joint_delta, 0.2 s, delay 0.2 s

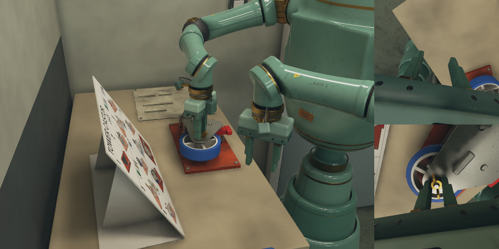R joints 77 30 -86 99 -140 106 94, 452 -117 89, 0 0 -100, -86 -51 0, 20. L joints 86 38 -88 105 117 -108 -46, 448 156 145, -1 0 -100, 54 -84 0, 49. Torso joints 389. Base. Camera 938 689 625, -42 -77 -47, -88 48 0

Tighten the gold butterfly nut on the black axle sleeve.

R476499531499472526653480 B500500500
